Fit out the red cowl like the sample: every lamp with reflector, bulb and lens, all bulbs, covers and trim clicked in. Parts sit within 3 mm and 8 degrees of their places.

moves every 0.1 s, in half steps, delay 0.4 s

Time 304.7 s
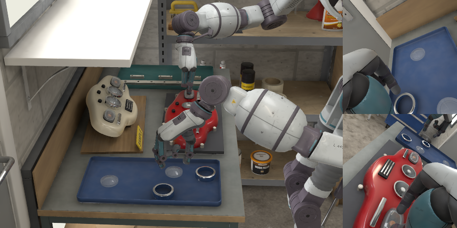C528 R513707690499600501493501400009t522539652i523580655m509554593e604662777 L498703557500600499596500528033t521479653i522406655m508446593e624679519

Rt500502500i501495499m500500497
Rm500500496
R502548504t500500501i500497500
R502532504t499490502i499508501m500499501
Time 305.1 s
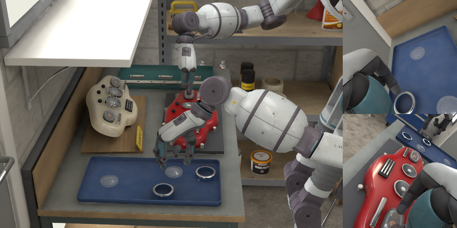C528 R513707690499600503492502400009t522538652i523580654m509554593e603662777 L498703557500600499596500528033t521479653i522406655m508446593e624679519

R502516504t500478502i499519501m500500503
R500502502t500474502i498523500
R500494504t501470501m500500502
R500492504t500483500
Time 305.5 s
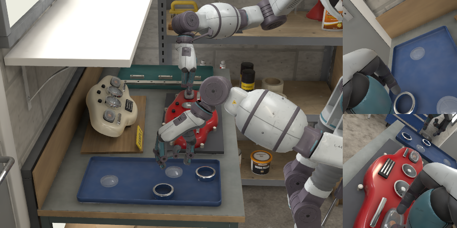C528 R513707690499600502492502400009t522538652i523580655m509555589e603662777 L498703557500600499596500528033t521479653i522406655m508446593e624679519

Rt500496500m500500501
R502500500t499502500
hold
Rt500502500
